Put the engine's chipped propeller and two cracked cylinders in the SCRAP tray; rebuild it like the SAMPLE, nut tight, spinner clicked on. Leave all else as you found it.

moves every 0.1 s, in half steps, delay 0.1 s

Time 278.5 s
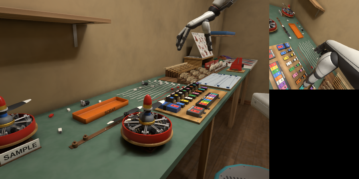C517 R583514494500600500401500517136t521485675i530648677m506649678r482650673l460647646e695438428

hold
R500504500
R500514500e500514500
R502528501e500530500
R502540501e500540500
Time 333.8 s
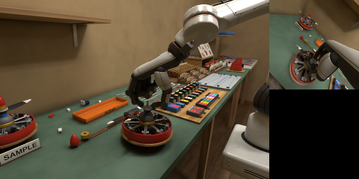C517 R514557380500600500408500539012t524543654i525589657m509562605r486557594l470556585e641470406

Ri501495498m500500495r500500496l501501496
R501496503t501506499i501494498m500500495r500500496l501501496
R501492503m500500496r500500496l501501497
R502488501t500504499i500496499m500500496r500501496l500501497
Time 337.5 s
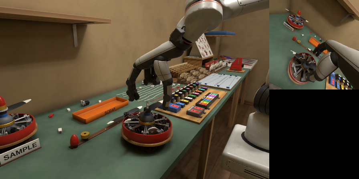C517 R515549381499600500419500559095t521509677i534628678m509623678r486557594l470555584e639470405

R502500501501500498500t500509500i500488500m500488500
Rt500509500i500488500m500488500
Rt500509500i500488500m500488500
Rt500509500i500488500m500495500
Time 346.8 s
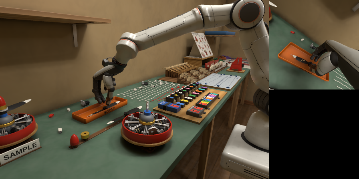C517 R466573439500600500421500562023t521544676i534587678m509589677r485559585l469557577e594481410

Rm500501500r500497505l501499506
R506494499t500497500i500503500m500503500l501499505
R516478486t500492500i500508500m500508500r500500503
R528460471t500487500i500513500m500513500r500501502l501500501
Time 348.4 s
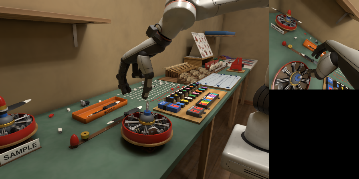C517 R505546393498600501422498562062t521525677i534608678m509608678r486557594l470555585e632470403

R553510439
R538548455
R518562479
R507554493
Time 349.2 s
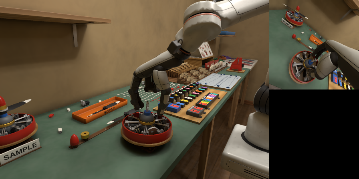C517 R515556381500600500421500561062t521525677i534608678m509608678r486557594l470555585e637470404

hold
hold
R501500503
hold
R501500503
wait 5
R498518492
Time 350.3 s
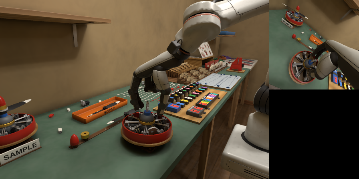C517 R515556381500600500421500561062t521525677i534608678m509608678r486557594l470555585e636470404

R495536485
R496542488
R499532497
R502516501
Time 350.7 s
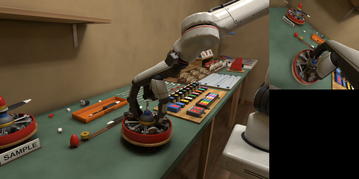C517 R514563379500600500421500561062t521525677i534608678m509608678r486557594l470555585e633470403

R502504501
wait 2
Rt500507500i500494500m500495500
Ri500489500m500490500
Rt500506500i500495500m500495500
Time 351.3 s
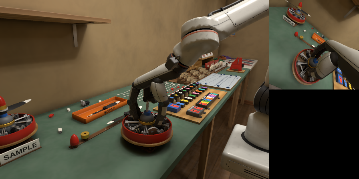C517 R514565379500600500421500561055t521528677i534604678m509605678r486557594l470555585e633470403

Rt500504500m500501500
Rt500501500i500498500m500499500
Rt501504499i500495499m500496499r500500499l500500499
Rt501507499i499493499m500494499r500500496l501500496
Rt501509499r500500496
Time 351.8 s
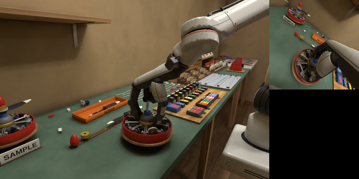C517 R514565379500600500421500561048t521532677i534601678m509602678r486557593l470555584e633470403

Rt501508498i499494499r500500496l501501496
R502496501r500500496l501501496
R502494501r500500496
R502490501t500508499r500501496l500501497
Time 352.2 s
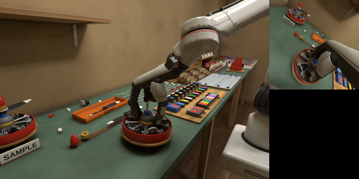C517 R514565379500600500421500561048t521532676i534601678m509601678r486557588l471556579e633470403

R502484501r500501496l500501497
R502474501
R502462501r499501497l500501497
R502452501
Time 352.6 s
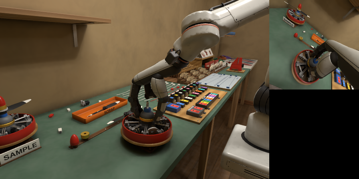C517 R514560379500600500421500561048t521532676i534600678m509601678r487558583l470557575e634470403

R502446501
R500440500r500502499l500501499
R500444500
R502454501
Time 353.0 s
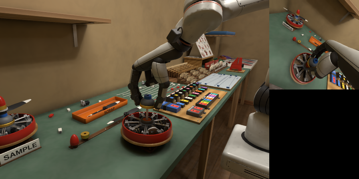C517 R514550379500600500421500561048t521532676i534600678m509601678r486559581l469559573e636470404

R501468503r499502499
R501486503
hold
R502500501
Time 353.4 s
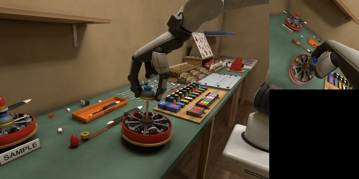C517 R514543379500600500421500561048t521532676i534600678m509601678r485561580l469559572e637470404

hold
R500492500501500498500
R497478501502500497500
R486474503
R471482508501500498500
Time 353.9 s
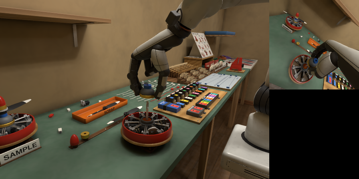C517 R513542379501600501421501561048t521532676i534600678m509601678r485561580l469559572e636470404

R457504511
R449524513
R442540513
R439548513
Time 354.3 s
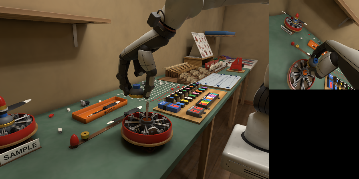C517 R503543381503600501421502561048t521532676i534600678m509601678r485561580l469559572e628470401

R435552513
R434554515
R434552515
R435552513
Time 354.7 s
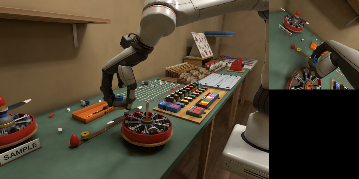C517 R490553383504600501421502561048t521532676i534600678m509601678r485561580l469559572e614473397

R435552513
R438552512
R446550513
R459550509
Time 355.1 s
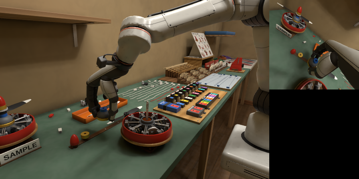C517 R474566386504600501421502561048t521532676i534600678m509601678r485561580l469559572e600479395

R475546505
R488542504
R496532502
R500526500
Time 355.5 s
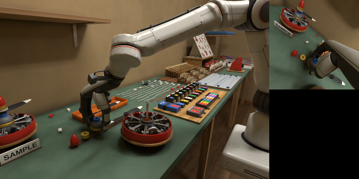C517 R469576387503600501421502561048t521532676i534600678m509601678r485561580l469559572e593483394

R503520499
R503518499
R502512501
hold
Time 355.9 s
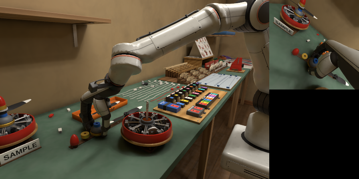C517 R469581387502600501421501561047t521531677i534599678m509601678r485561580l469559572e592483394

hold
hold
Rt501505499i500498500m500498499
Rt500501500i500499500m500499500
Rt500499500i500501500m500501500
